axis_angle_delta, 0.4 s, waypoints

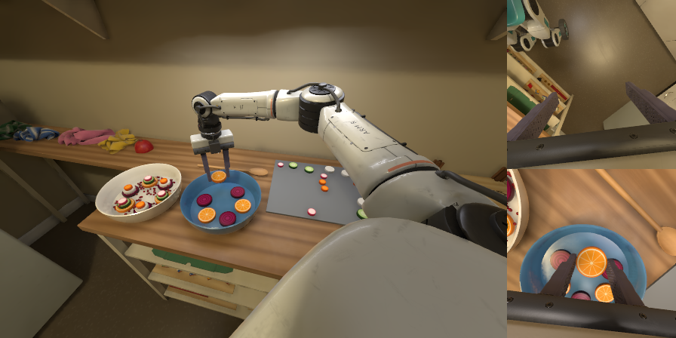R 577 -295 939, -1 0 -100, -38 -93 1, 57. L 305 448 1235, 0 0 -100, 0 100 0, 128. Base. Head -43 38. Camera 134 -59 1345, 58 -54 -61, -68 -73 0

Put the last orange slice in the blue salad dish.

right position: 0.4 0.3 0.0; rotation: 0.15 -0.75 -0.65 0.8; gripper: 5.6
left position: 0.0 0.0 0.0
base: 0.0 0.0 0.0
head: 0.1 0.0
